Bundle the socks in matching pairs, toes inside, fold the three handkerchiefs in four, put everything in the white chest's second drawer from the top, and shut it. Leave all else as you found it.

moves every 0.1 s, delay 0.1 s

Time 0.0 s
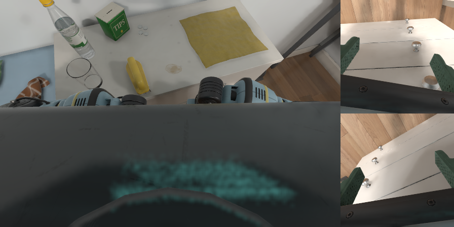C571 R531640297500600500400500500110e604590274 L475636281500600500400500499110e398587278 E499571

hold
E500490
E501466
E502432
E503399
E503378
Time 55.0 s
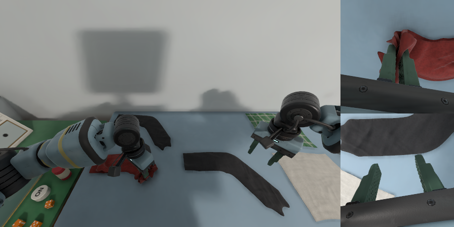C540 R581603312499600500429500571054e635551258 L476620306513598488424518563007e399576284 E500540

L482493512494491492500
L481495513494491492500
L480498513495492492500
L480499513495492492500
L482501512495491491500
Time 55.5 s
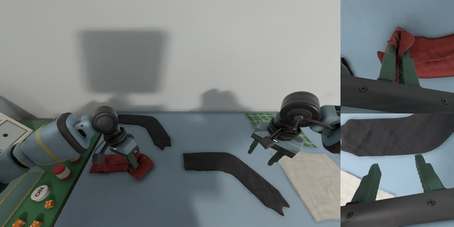C540 R581603312499600500429500571054e635551258 L466617313530594482420535548007e388575278 E500540

L482503512495491491500
L483506511496492491500
L484507511496492491500
L486509509496491491500
L487512509496491491500
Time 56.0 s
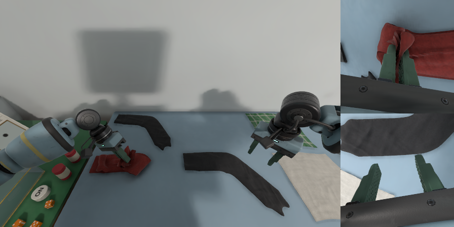C540 R581603312499600500429500571054e635551258 L457619319548585480421552532007e382577271 E500540

L489519507497492490500
L490523506498492491500e495509488
L494516503499495495500e497504493
L498505501499498498500
hold
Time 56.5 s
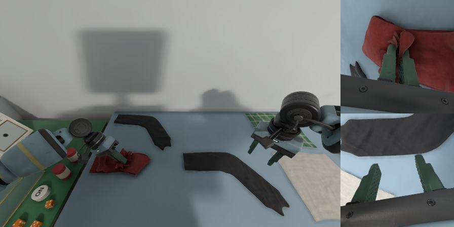C540 R581603312499600500429500571054e635551258 L452627322562577483426564520007e379581265 E500540

L501500500500500500500
hold
L500500500
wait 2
L501499499500500500503
L503498499500500500513
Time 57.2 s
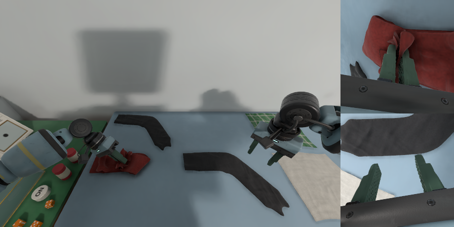C540 R581604312499600500429500571054e635551258 L452628322562577483426564520007e379581265 E500540

L504497499
L504497500500500500510
L503497500
L503497499
hold
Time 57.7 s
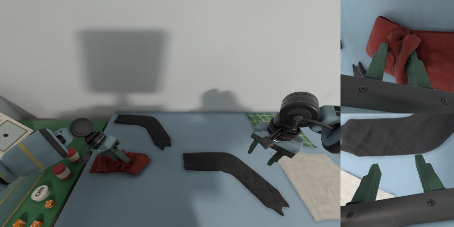C540 R581604312499600500429500571054e635551258 L454626322562577483426564520030e379581265 E500540

L500499500
L496499501
L492497502
L490496503
L490497503
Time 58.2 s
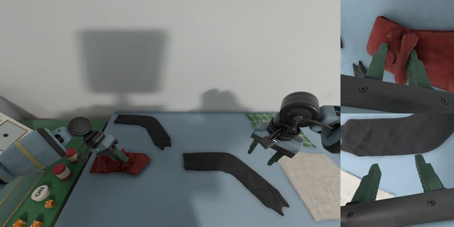C540 R581604312499600500429500571054e635551258 L452625322562577483426564520030e379580265 E500540

L490497503
L490497503
L490497503
L489497502500500501504
L486495501501497507500
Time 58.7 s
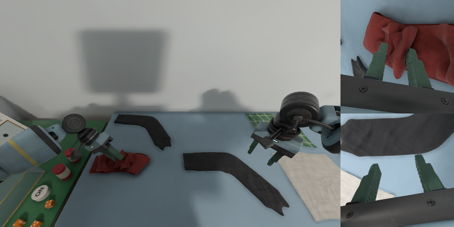C540 R581604312499600500429500571054e635551258 L446623324562577483426564520031e377579264 E500540

L482494501501494513504
L479493500502493517500
L478493500502493518504
L478492500503493517500
L479493500502493517504
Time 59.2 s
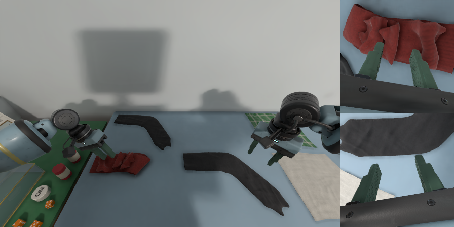C540 R581604312499600500429500571054e635551258 L436620324541591492410542512042e373573263 E500540

L478492500502493517500
L479492500502494517504
L478492499502494517500
L479492499502494516500
L487495500502496510500
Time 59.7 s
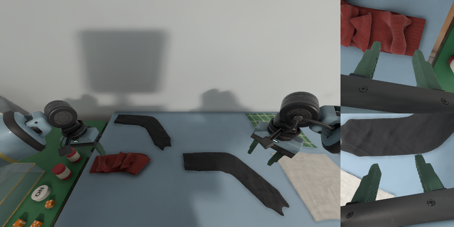C540 R581604312499600500429500571054e635551258 L424615324511599499401511502050e371567263 E500540

L496498500501498504500
Le500496502
hold
hold
L504518498499504499503
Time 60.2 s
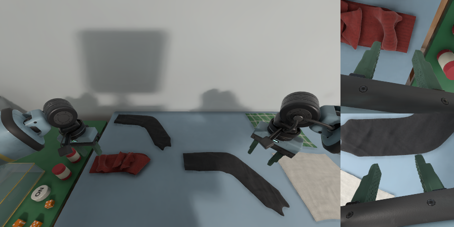C540 R581603312499600500429500571054e635551258 L422614324505600501400505499050e371565264 E500540

L508533496498508499500
L506532496499506500500
L502520499
L501515500
L501514500
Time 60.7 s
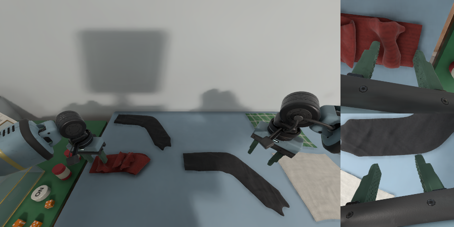C540 R581603312499600500429500571054e635551258 L424627323505600499400505506053e372570264 E500540

L500509500
hold
hold
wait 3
L499500500
hold
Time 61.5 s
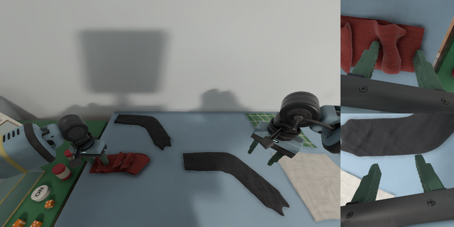C540 R581603312499600500429500571054e635551258 L424630323505600499400505506053e373571263 E500540

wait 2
L500501500
L500502500
L500503500
L501503500
L501503500
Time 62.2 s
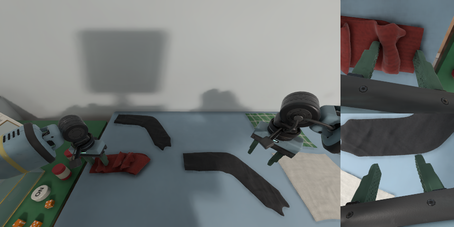C540 R581603312499600500429500571054e635551258 L424631323505600499400505506053e373571263 E500540

L500504500
L500504500
L500503500
L500504500
hold
L501503499500500499493
L502503499
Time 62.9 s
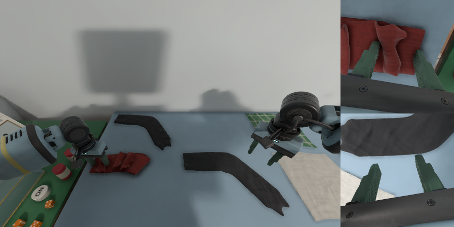C540 R581603312499600500429500571054e635551258 L424632323505600499400505506053e373572264 E500540

L503503499499500499487
L503503500499500500500
L503503500500500500493
L504503499
L504503499500500499494
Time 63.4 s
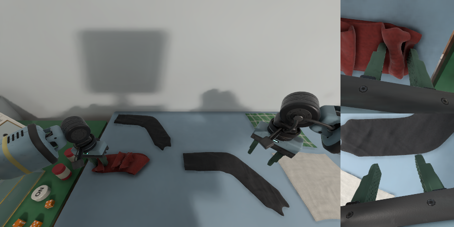C540 R581603312499600500429500571054e635551258 L425632323505600499400505506032e373572264 E500540

L504503499
L504503499499500500493
L504503499
L503502500500501500493
L504503500
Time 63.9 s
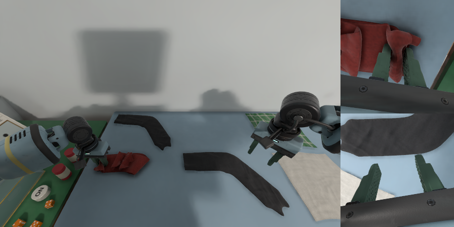C540 R581603312499600500429500571054e635551258 L427632323505600499400505506019e374573264 E500540

L504503499500500500495
L504503499
L503503499
L503503499
L503503499
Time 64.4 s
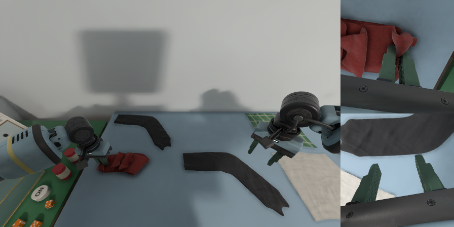C540 R581603312499600500429500571054e635551258 L429632323505600500400505506007e375573265 E500540

hold
hold
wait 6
L501501499
L504490499499500502500
L508478500500500505500
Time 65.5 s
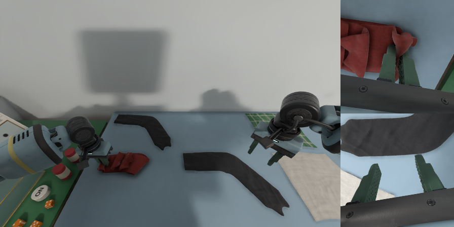C540 R581603312499600500429500571054e635551258 L430631322505600499400505506007e375573265 E500540

L511476501501500507495
L513481500500500507500
L514485499500500506500
L515486500500500506500
L516489500500500507500
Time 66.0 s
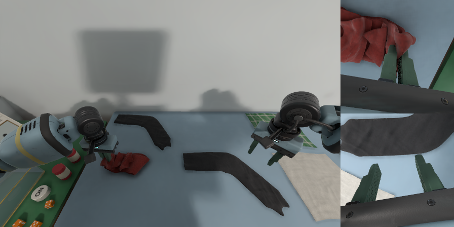C540 R581603312499600500429500571054e635551258 L436621322494600500400494506005e380571272 E500540

L518490500500500507500
L519492500500500506500e517492518
L519494500500500506500e516486518
L518496500501500506500e517485518
L519498499501500506500e519486518
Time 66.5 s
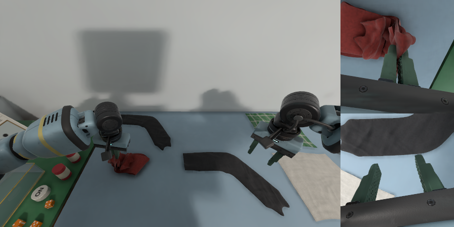C540 R581603312499600500429500571054e635551258 L446616322482598500402482506005e389568281 E500540

L519500499500500506500e520487517
L518501500500500507500e522487516
L517503500500500507500e522488515
L516505499500500506500e522488514
L514508499500500506500e521489512
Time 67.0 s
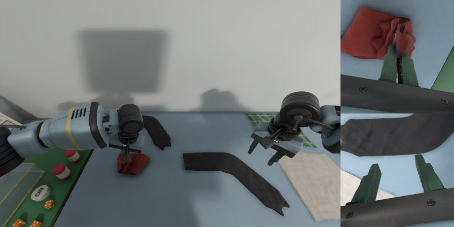C540 R581603312500600500429500571054e635551258 L456617322470595501405470506005e400560290 E500540

L513510500501500506500e522491511
L511517500501500506500e522500508
L509521500500500506500e520508506
L505515499e513507503
L502506499
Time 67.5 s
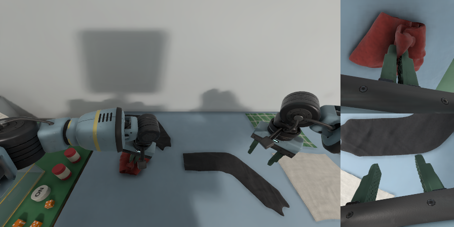C540 R581603312499600500429500571054e635551258 L462625321460592501409460506005e411559295 E500540

L500499501501500500500
L500501500
hold
L500500500
hold
L501500500500500498510
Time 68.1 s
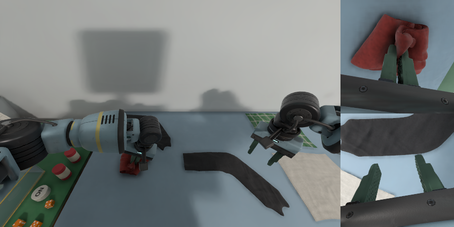C540 R581603312499600500429500571054e635551258 L462626321460592502409460505005e413560295 E500540

L504500500500500493507
L505500500499500489512
L506500500499500487500
L506501500500500487516
L507501500500500488500
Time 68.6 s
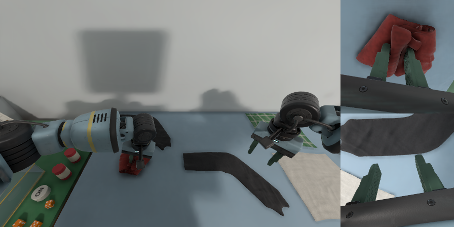C540 R581603312499600500429500571054e635551258 L464625321473596501404473506023e408561294 E500540

L508500500500500491500
L509500500500500495500
L511500499
L512501500
L511501500
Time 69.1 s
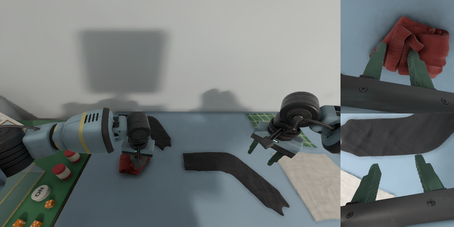C540 R581603312499600500429500571054e635551258 L468626321486599501401486506034e405562292 E500540

L511501500
L510495500
L508485500
L506478500e504486505
L506476500
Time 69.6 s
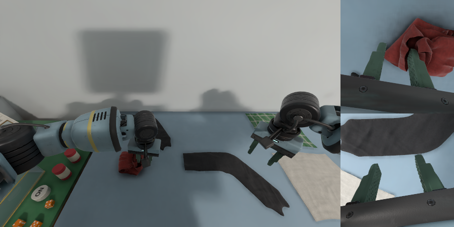C540 R581603312499600500429500571054e635551258 L474623321486599501401486506034e409562294 E500540

L496479507
L478486518499500498500
L464492525499501497503
L460493528500501497500
L461492528500500497500
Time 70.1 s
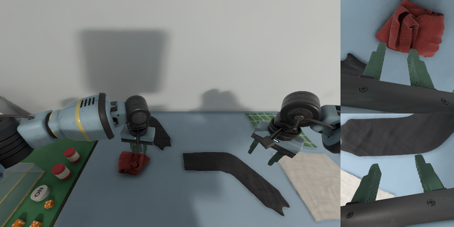C540 R581603312499600500429500571054e635551258 L467613327488599500401488506037e404556293 E500540

L462492528500500497500
L462492528500500497500e484493492
L461493528500500497500e487492493
L461493528500501497500
L462493527500501497500
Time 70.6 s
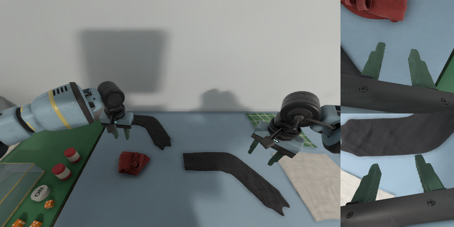C540 R581603312499600500429500571054e635551258 L446609343494600500400494507037e395553288 E500540

L462493527500500497503
L461492528500500497500
L470494522
L486497510
hold
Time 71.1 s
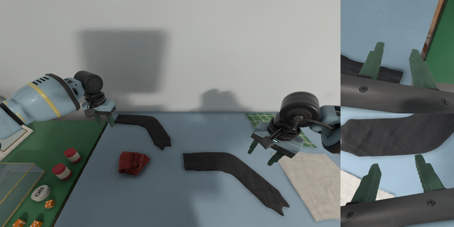C540 R581603312499600500429500571054e635551258 L427606357500600499400500508040e393552288 E500540

hold
hold
hold
hold
R479501502500502500497 L498501502502500499500
R458502504500503499495 L497501503503500499500
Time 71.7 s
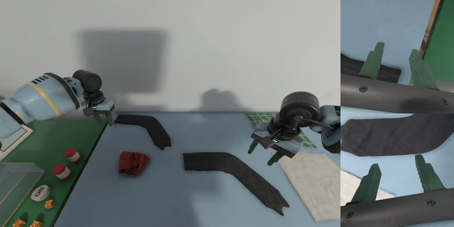C540 R581603312499600500429500571054e635551258 L426606357499600500400499508040e393552288 E500540

R449503506500504499500 L495502504503500500500
R450503506500504500500 L495502504503501500500
R451503505500504500500 L496502503503501500500
R450503505500504500496e466503532 L497501503503501499497
R449503505500505500500e463502531 L496501503503500499500
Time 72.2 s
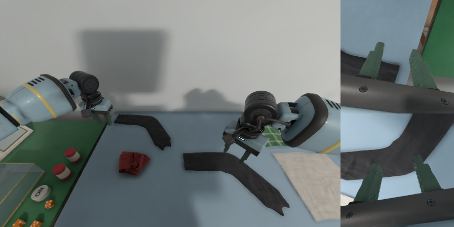C540 R556605315500600500434500575049e621555275 L424606359500600505400500509040e391552286 E500540

R450502506501504500500e462502528 L495502504503500500500
R450502505501504500500 L495502504503501500500
R451502505500504500497 L496501503503501500500
R450503505500504500500 L496501503503500499500
R450503506500504501500 L496502503503500499500
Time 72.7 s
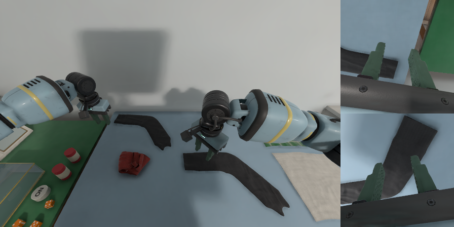C540 R529606318501600500441501581042e600556290 L421607361501599511400500510037e389553285 E500540

R450503505500504501500 L495501504504500500500
R450503505500504500496 L496501504504501500500
R451503505501504500500 L496501504503501499500
R451502506501504500500 L496501503503500499500
R450502506501504500500 L495501503503500500500
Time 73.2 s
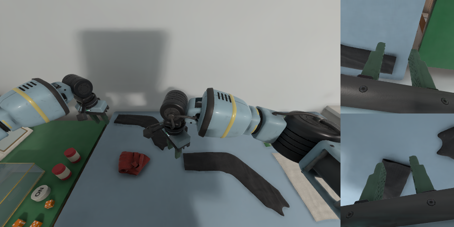C540 R502608321501600499447501585038e575557298 L419608363502599517401500511037e387554283 E500540

R453502505500504500500 L496501503503501500500e496497497
R470502503 L498501502
R490501501501501501500
hold
hold
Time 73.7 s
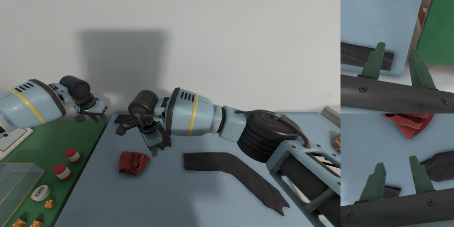C540 R484609323501600500452501588038e556557298 L418608364503598521401500511037e386553282 E500540

B501499500
B508495500
B521488500
B534481500
B542476500
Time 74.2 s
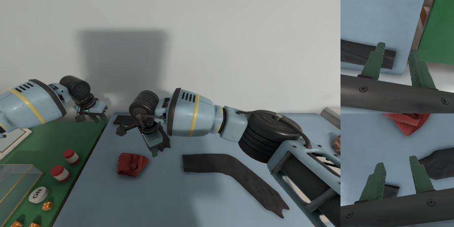C540 R484608324501600501452500588038e557557300 L418608365503598521401501511037e386553284 E500540

B543475500
B538478500
B527484500
B512493500
hold
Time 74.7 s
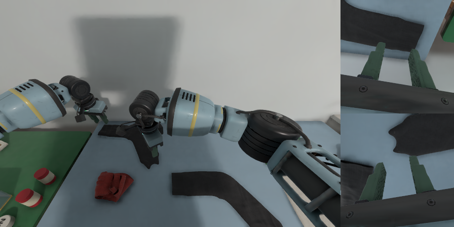C540 R483609323500600500452500588038e555557297 L417608364502598520401500511037e385553281 E500540

hold
hold
hold
hold
hold
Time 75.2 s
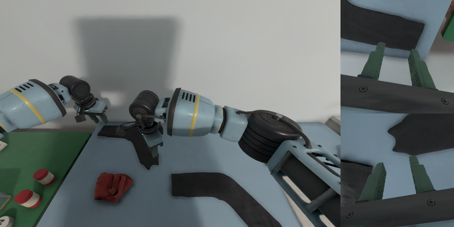C540 R484609323500600500452500588038e556557299 L418608364503598521401500511037e385553282 E500540

hold
hold
hold
R493514503 L493515507
R486528505 L485529514
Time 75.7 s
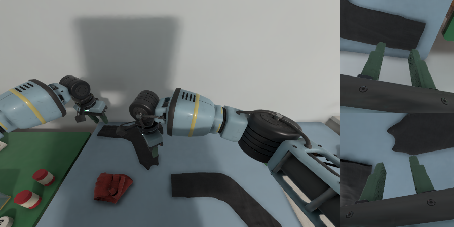C540 R484609323500600500452500588038e556557298 L418608364503598521401500511037e385553282 E500540

R482535505 L482537517
R483531506 L483533517
R490519504 L490520510
R497506501
R500500500 L500499500
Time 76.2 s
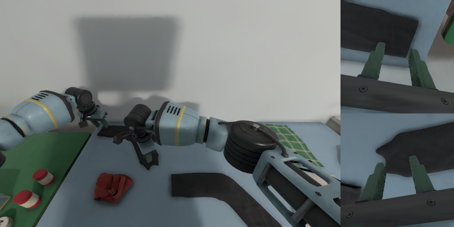C540 R476623326501600500452500588038e547563296 L410623371503598520401501511037e392560285 E500540

hold
R501502501 L500502500
R502508502 L500507501
R503515503500500501500 L502513501500500501500
R504518504 L503517501
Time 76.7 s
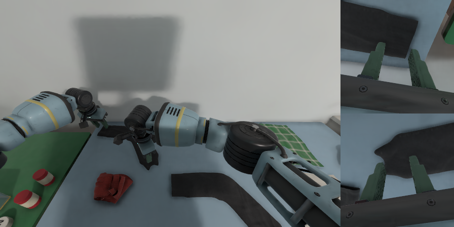C540 R477625326500600500452500588038e547564296 L410624372503598521401500511037e392561286 E500540

R504517504 L502516501
R502511503 L500510501
hold
hold
hold
